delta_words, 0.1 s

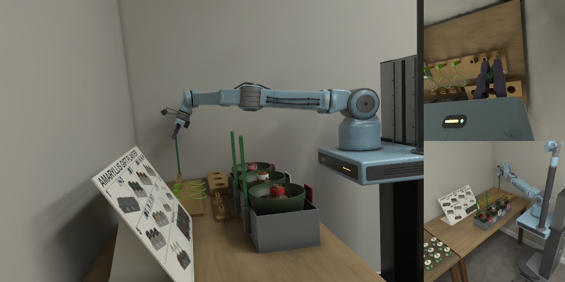R -192 127 1335, -50 87 -6, -6 3 100, 8. Base. Camera 369, -1 12 99, 100 9 0

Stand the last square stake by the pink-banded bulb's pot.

R up 3 away 1 tipaway 0 close 8 B500500500
